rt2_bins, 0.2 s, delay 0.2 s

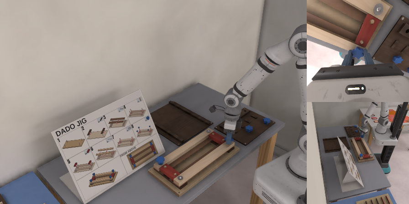R 351 170 928, 0 0 -100, 66 -75 0, 34. Base. Camera -525 1032 1922, 73 -40 -55, -50 -87 -4

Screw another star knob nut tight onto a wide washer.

0 128 128 128 128 128 174 142 128 128 128
